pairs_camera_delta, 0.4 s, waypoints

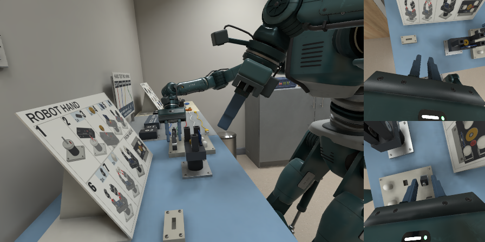R -31 69 786, 9 95 -30, -100 9 -1, 35. L 88 0 397, -41 84 35, 30 -24 92, 18. Base. Camera 301, -8 -97 -22

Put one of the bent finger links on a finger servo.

R: position x=+0 y=+0 z=+0 rotation rx=+0.0 ry=-0.5 rz=-0.1 grip=-35 | base forward=+0 left=+0 turn_left=+0.0
